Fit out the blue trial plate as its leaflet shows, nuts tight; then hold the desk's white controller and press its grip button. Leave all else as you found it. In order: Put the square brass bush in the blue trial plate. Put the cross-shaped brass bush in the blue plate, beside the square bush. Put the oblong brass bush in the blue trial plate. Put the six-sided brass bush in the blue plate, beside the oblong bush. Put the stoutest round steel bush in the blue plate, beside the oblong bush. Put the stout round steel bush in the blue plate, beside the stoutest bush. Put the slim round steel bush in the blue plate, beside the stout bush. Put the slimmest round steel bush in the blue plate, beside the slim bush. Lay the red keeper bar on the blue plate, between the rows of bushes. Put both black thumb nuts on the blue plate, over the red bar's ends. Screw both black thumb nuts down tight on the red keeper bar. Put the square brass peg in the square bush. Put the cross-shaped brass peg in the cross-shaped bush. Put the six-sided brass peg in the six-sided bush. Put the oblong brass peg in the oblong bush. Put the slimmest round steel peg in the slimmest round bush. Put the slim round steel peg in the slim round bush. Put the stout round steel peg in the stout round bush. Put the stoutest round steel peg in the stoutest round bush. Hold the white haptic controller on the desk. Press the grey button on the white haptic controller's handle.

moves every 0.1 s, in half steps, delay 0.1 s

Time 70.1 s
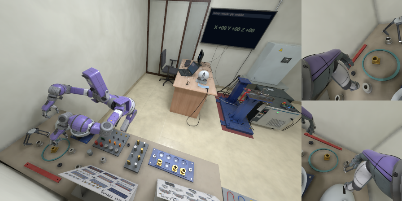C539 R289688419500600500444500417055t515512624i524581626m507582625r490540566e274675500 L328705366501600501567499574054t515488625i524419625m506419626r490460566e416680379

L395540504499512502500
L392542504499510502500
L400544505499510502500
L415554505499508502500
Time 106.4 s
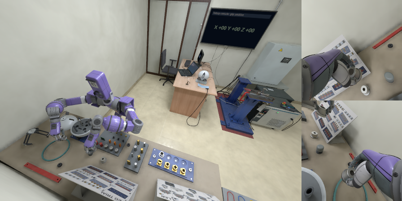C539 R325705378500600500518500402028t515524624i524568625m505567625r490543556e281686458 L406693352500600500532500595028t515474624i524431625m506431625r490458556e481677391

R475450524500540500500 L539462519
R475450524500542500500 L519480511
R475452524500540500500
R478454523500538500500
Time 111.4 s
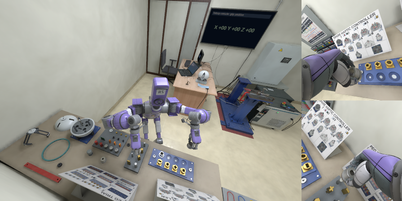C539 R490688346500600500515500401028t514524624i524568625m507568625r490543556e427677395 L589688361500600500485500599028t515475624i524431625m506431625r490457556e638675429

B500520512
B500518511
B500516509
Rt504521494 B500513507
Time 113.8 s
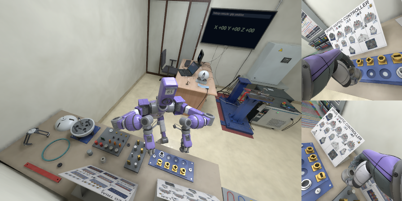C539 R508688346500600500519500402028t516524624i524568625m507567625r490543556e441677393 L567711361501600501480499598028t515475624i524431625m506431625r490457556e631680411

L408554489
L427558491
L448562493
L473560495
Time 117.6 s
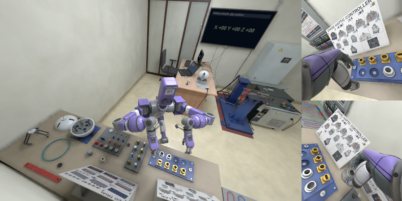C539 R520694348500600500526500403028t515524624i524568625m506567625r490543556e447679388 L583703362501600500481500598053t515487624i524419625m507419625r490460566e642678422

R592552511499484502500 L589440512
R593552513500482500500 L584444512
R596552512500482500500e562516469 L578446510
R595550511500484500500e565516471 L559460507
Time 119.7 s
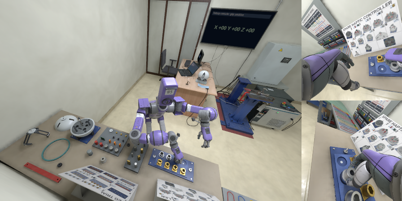C539 R566734353500600499552499415028t515524624i524568625m506567625r490543556e478696375 L606688365500600500480500598053t515487624i524419625m507419625r490459566e650675435

R500514500
R500512500
R500512500
R499512502
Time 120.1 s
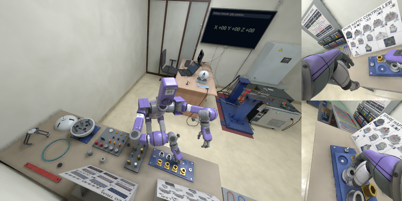C539 R566737353499600499552499415028t515524624i524568625m506567625r490543556e478697375 L606688365500600500480500598053t515487624i524419625m507419625r490459566e650675435

R500510500
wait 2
R500502500t502511498i499494499m500496499
R500502500500502500500t501500500i500499500m500499500
Rt500499500i500501500m500501500
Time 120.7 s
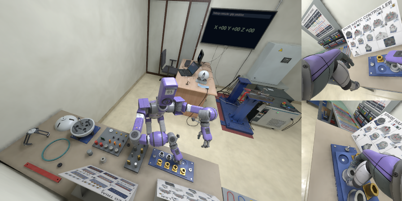C539 R566739353500600499552499414030t515524624i524568626m506568625r490543556e478698376 L606688365500600500480500598053t515487624i524419625m507419625r490459566e650675435

R500500500t500498500i500502500m500502500
R500482500t500498500i500502500m500502500
R500458500t500498500i500503500m500503500
R496440499t500494500i500507500m500508500r500498504
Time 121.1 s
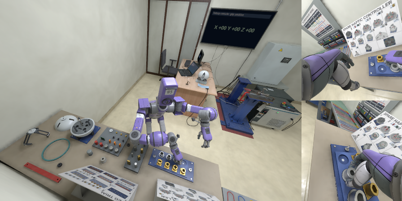C539 R566736353499600499551499414034t514521624i524570626m506570625r490543556e478696375 L606688365500600500480500598053t515487624i524419625m507419625r490459566e650675435

R488436498500502500500t500499500i500503500m500503500r500497506e494460501
R468434494500506500500t500494500i500506500m500507500r500498507
R447438495502508501500t501494500i500506500m500506500r500499506
R424440491502512501500r500500504
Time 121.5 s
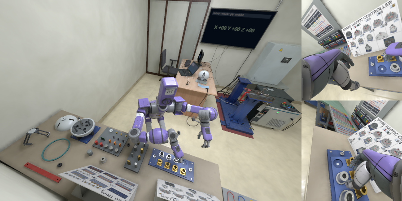C539 R562724352499600499549499413045t514517624i524576626m506577626r490541562e474689376 L606688365500600500480500598053t515487624i524419625m507419625r490459566e650675435

R411440488500514500500r500500503
R407440487500516500500t500499500r500500502e428470524
R405438486500516500500
R408440489503516500500
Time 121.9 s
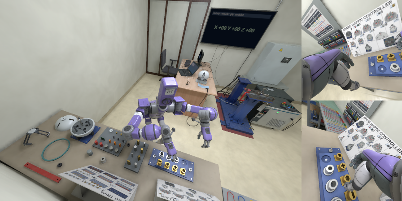C539 R544711350500600499540499408054t515512624i524581626m506581626r490541566e460683381 L606688365500600500480500598053t515487624i524419625m507419625r490459566e650675435

R408440489503516500500
R407440487502516501500
R408442489500516500500
R412444490500516500500e451480534
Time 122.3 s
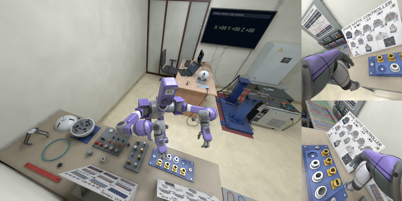C539 R525699348500600500530500404054t515512624i524581626m506581626r490541566e448680387 L606688365500600500480500598053t515487624i524419625m507419625r490459566e650675435

R421448489500514500500e462478531
R438460490502510501500
R457472495502506501500
R477486496
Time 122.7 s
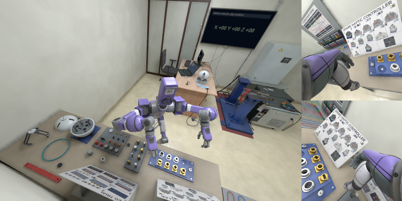C539 R510689346501600500521500402054t515512624i524581626m506581626r490541566e442677392 L606688365500600500480500598053t515487624i524419625m507419625r490459566e650675435

R493494499499502502500
hold
hold
B500500499
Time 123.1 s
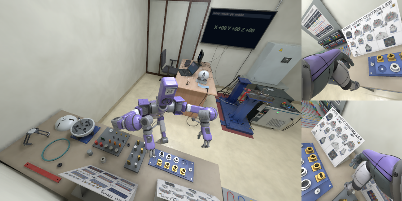C539 R508688346500600500520500402054t515512624i524581626m506581626r490541566e441677393 L606688365500600500480500598053t515487624i524419625m507419625r490459566e650675435

B497502489
B492505472
B487507458
B486507455
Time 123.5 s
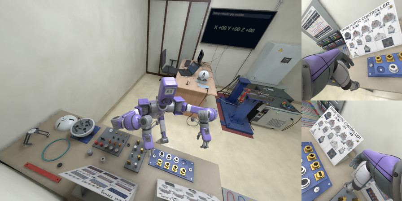C539 R502688349500600500515500401054t515512624i524581626m506581626r490541566e437677402 L601688364500600500485500599053t515487624i524419625m507419625r490459566e648675430

R499500502 B490505468
hold
hold
hold
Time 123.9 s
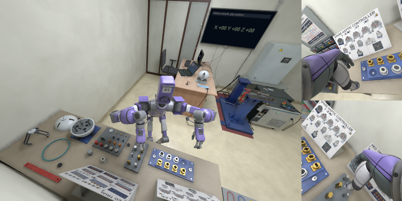C539 R493688356500600500508500400054t515512624i524581626m506581626r490541566e433677410 L593688363500600500492500600053t515487624i524419625m507419625r490459566e645675427

hold
hold
hold
hold
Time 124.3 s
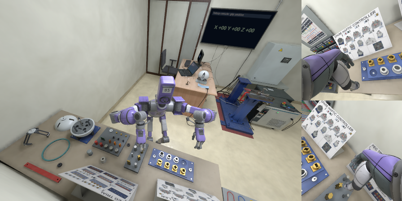C539 R493688355500600500508500400054t515512624i524581626m506581626r490541566e433677410 L593688363500600500492500600053t515487624i524419625m507419625r490459566e645675427

R480506499500506500500
R459514497500514500500
R433524494500522500500
R417530494500528500500
R406534495500530500500
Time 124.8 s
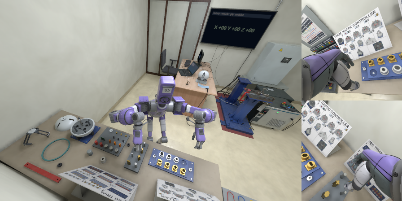C539 R484691354500600500497500400054t515512624i524581626m506581626r490541566e427680415 L593688363500600500492500600053t515487624i524419625m507419625r490459566e645675427

R399536494500532500500
R400536492500532500500
R398534491500534500500e467516546
R398534491500534500500e474510541
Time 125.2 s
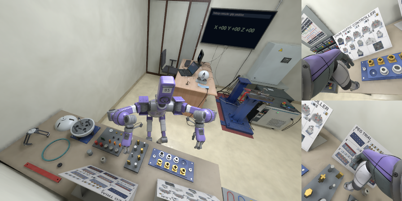C539 R463699353500600500474500403054t515512624i524581626m506581626r490541566e420685425 L593688363500600500492500600053t515487624i524419625m507419625r490459566e645675427

R398536491502534501500e475510539
R400538492502534501500
R397536493499534502500
R397536493499534502500
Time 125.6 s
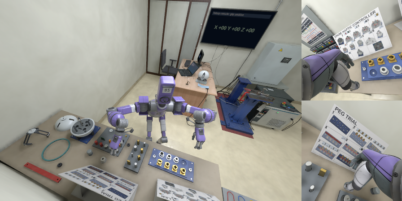C539 R440707351500600500449501414054t515512624i524581626m506581626r490541566e416687432 L593688363500600500492500600053t515487624i524419625m507419625r490459566e645675427

R397536493499532502500
R400536492500532500500
R404538493500532500500
R424550494500526500500
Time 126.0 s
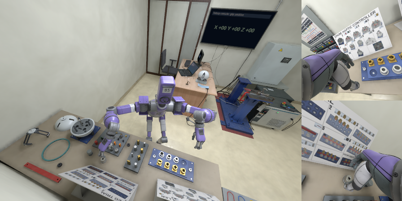C539 R421713350501600500433501426054t515512624i524581626m506581626r490541566e414690436 L593688363500600500492500600053t515487624i524419625m507419625r490459566e645675427

R449560496499518502500
R473558498
R490544500
R500526500
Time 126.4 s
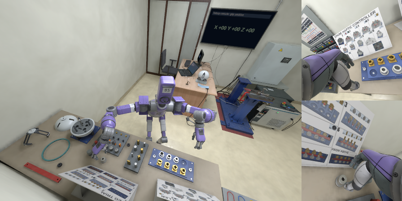C539 R412725349500600500425500434054t515512624i524581626m506581626r490541566e413692438 L593688363500600500492500600053t515487624i524419625m507419625r490459566e645675427

hold
hold
hold
R500518500t500503500i500499500m500499500
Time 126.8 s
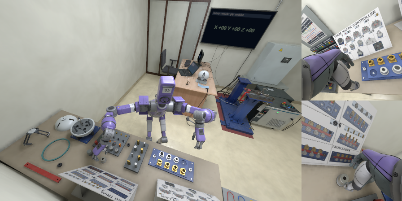C539 R412727349500600500425500433054t515512624i524581626m506581626r490541566e413692439 L593688363500600500492500600053t515487624i524419625m507419625r490459566e645675427

R500538500t500510499i499496499m500495499r500500499
R502552501t500503500i499499500m500499500r500499500
R500552503t500509499i499495499m500495499r500500498
R500550503t500497500i500500501m500500501r500500501
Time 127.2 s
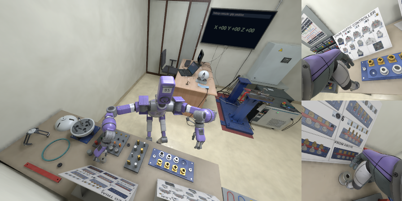C539 R412736349500600500425500433045t515518624i523578625m506578625r490540566e413693440 L593688363500600500492500600053t515487624i524419625m507419625r490459566e645675427

R499542502i501500500
R500524500m500502500r500500501
R500510500
hold
